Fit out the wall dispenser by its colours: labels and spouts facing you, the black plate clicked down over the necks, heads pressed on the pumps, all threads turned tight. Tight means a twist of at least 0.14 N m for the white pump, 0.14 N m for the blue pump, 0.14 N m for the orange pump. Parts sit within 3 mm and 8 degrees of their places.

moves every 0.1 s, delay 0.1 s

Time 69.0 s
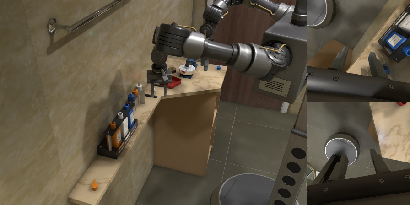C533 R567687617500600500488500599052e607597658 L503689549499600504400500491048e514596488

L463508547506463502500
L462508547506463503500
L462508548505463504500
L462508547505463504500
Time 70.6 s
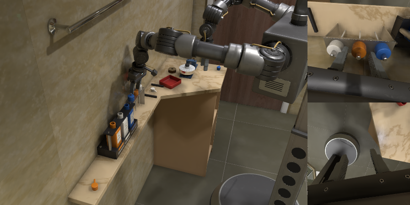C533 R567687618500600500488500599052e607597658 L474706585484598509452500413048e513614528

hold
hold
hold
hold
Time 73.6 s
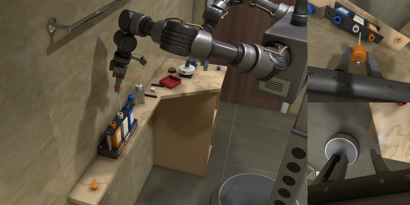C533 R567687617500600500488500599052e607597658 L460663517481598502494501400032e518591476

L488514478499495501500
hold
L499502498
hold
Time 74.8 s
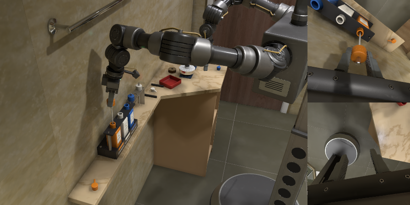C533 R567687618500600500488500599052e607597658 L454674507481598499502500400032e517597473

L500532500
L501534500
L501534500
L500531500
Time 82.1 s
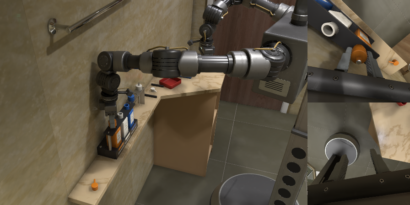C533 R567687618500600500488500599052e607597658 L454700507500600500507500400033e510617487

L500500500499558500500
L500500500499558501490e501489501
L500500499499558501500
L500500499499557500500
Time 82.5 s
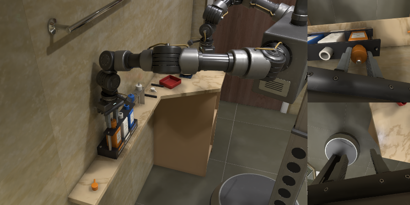C533 R567687618500600500488500599052e607597658 L454700507500600500433501426033e510614487

L500500499499557500500e500499501
L500500499499557500500
L500500499499557501500e500501499
L500500499499558501500
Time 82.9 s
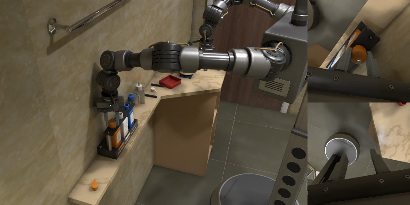C533 R567687618500600500488500599052e607597658 L454700507501600500400501497033e510612487

L499500499500558501500e500502499
L499500499500558500500
L499500500499554500500e500501499
L499500500499535501500
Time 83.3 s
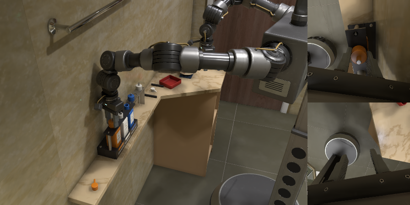C533 R567687617500600500488500599052e607597658 L454700506501600500429500570033e510612487

L500500500500514501500
hold
hold
L499500500
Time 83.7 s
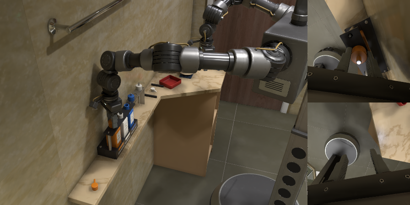C533 R567687617500600500488500599052e607597658 L454700506500600500445500584033e511612486

hold
hold
L499500500500498500510
L499500500500493500508
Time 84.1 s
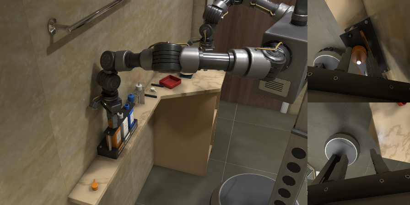C533 R567687618500600500488500599052e607597658 L454700506500600500445500584033e510612487

L500500500500475501500
L500500500500456501500
L501500500500445500500
L501500500500443500500
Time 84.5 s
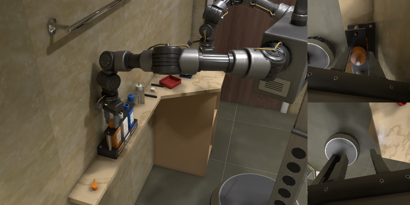C533 R567687617500600500488500599052e607597658 L454700506500600500416500554041e510614486

L500500500500442500500e499506500
L500500500500443500500e500500501
L500500500500443500500
L501499501500442500500e500500501
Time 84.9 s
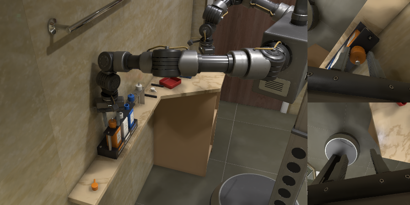C533 R567687617500600500488500599052e607597658 L454700506500600500403500477041e510616486

L500499501500441500500
L500500500500443500500e500497500
L501501500500443500500
L500499500501442500500e500499497
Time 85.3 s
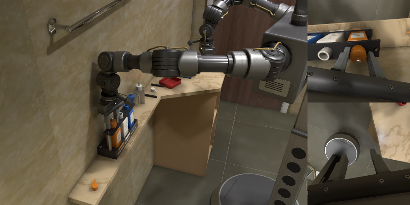C533 R567687617500600500488500599052e607597658 L454700506500600500450500413041e510617487

L500499500501442500500e500499499
L500499500500446500500
L501500500500465500500
L501500500500485500500
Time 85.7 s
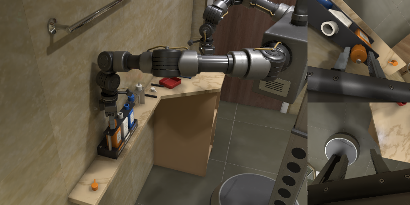C533 R567687617500600500488500599052e607597658 L454700506500600500524500403041e510617487

hold
hold
hold
L500500501500502500486
L500500501500507500500
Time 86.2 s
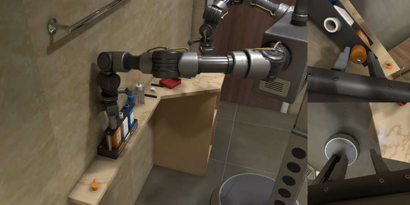C533 R567687617500600500488500599052e607597658 L454700506500600500530500405041e510617487

L501500500500525500500
L501499500500544500500e501491498
L500500500500556500500
L500500500500557500500
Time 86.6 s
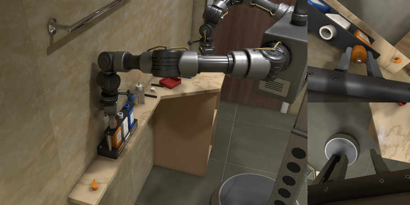C533 R567687618500600500488500599052e607597658 L454700507500600500498500400033e510616486

L500500500499558501500
L500500499499558501490
L500500499500558500500
L500500499500558500500e500498501
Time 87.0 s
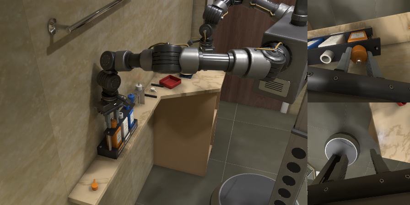C533 R567687618500600500488500599052e607597658 L454700507500600500426500432033e510613487

L500500499499558501500e500501499
L500500499499557501500e500502499
L500500499499558500500
L500500500499558500500e500499500
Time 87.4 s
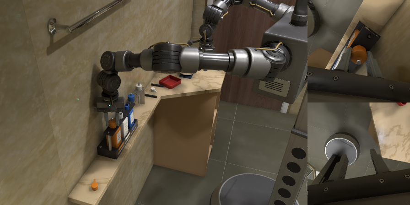C533 R567687618500600500488500599052e607597658 L454700507500600501400500507033e511612486

L500500500499558501500e500501499
L500500500499554501500
L499500499500535500500e500501499
L499499499500515500500
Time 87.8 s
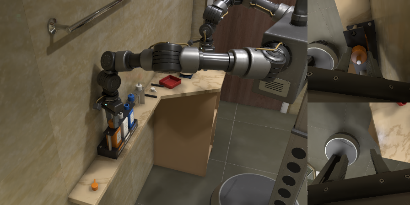C533 R567687618500600500488500599052e607597658 L455700507500600500435500576033e511612486

hold
L500500500
hold
L500500500499499501510
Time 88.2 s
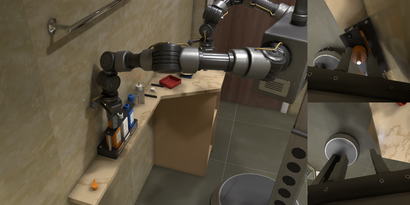C533 R567687618500600500488500599052e607597658 L454700506500600501445500584033e510613487

L500500500499497500508
L500499500500485500500
L500499500500465500500
L500500500500449500500
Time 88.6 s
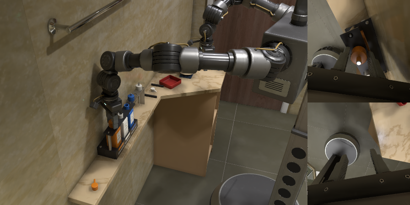C533 R567687617500600500488500599052e607597658 L454700507500600500439500579041e510613487

L501500500500443500500
L500500500500442500500
L500500500500442500500e499503499
L501500500500442500500
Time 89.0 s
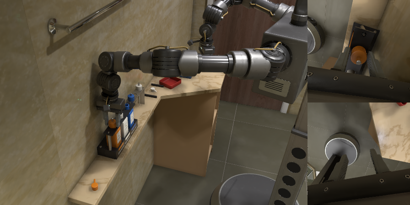C533 R567687617500600500488500599052e607597658 L454700506500600500401500516041e510617486

L501500500500443500500e500499499
L501500500500443500500
L500499501500443500500e500497501
L500500500500442500500
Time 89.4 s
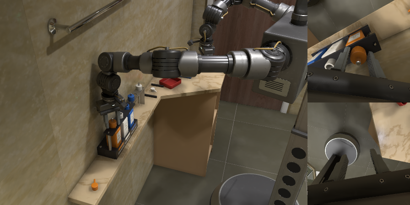C533 R567687617500600500488500599052e607597658 L454700506500600500420500440041e510617486

L500499500500443500500e500497501
L501500500500442500500
L500499501500442501500e500500497
L501500500500454500500
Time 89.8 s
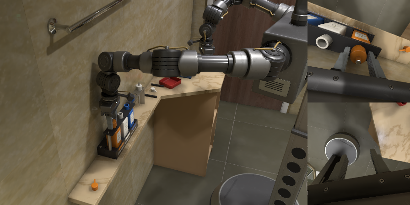C533 R567687617500600500488500599052e607597658 L454700506500600500488500401041e510617487

L500499500501476500500
L500500500501493500500
hold
hold
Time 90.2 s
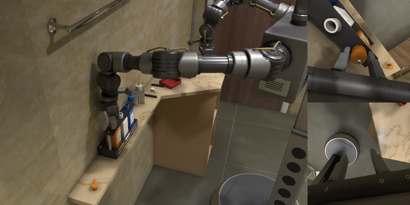C533 R567687618500600500488500599052e607597658 L454700506500600500530500405041e510618486

L501500500500502500486
L501500500499507500500
L500500500499525500500e500494500
L500499501500544500500
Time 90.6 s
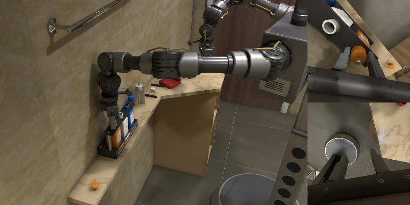C533 R567687617500600500488500599052e607597658 L454700506500600500523500403033e510618486

L500499500500555500500
L500500500500558500500
L500500500500558500500
L500500500500558500490
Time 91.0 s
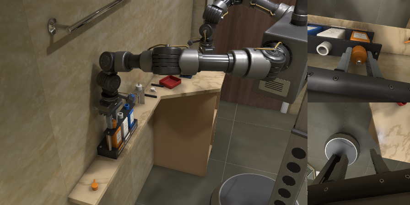C533 R567687617500600500488500599052e607597658 L454700507500600500450500414032e510615486

L500500500499558500500
L500500500499558501500e500499501
L500500499500557500500
L500500499500557500500e500501499
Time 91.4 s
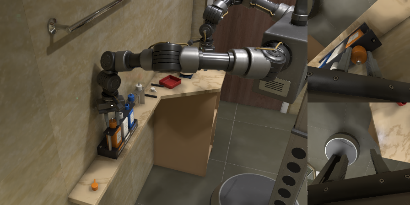C533 R567687618500600500488500599052e607597658 L454701507500600500403500477032e510613487

L500500499499558500500e500501499
L500500499499558501500
L500500499499558501500e500500500
L500499499499554500500
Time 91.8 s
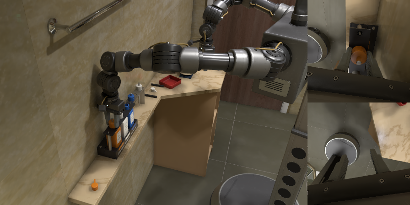C533 R567687618500600500488500599052e607597658 L454701507500600500416500554032e510613487

L500500500499535500500
L500499499499514500500
hold
hold
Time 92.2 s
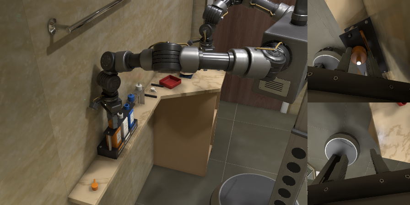C533 R567687618500600500488500599052e607597658 L454701507500600500445500584032e510612487

L500500500
L500500500500499501510
L500500500500498501509
L500499500500485500500
L500499500499465500500
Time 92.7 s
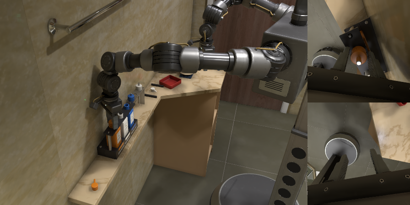C533 R567687617500600500488500599052e607597658 L454701506500600501442499582041e511612486

L500500501500450500500
L500500500500444500500
L501500500500442500500
L501500500500442500500e500504502
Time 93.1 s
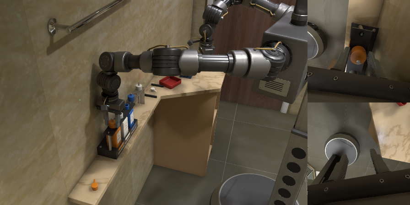C533 R567687618500600500488500599052e607597658 L454700506500600500404500526041e510615486

L501500500500442500500
L500499500500442500500e499501500
L500499501501443500500e500498500
L500500500500442500500
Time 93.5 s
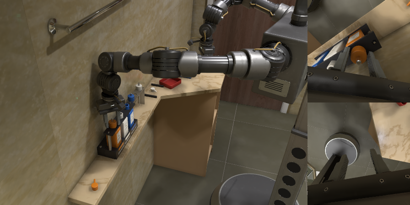C533 R567687618500600500488500599052e608597658 L454700507500600500415500448041e510617486

L501501500500442500500e500501500
L500500500500442500500
L500499500500443500500e499500498
L501500500500443500500e500499499
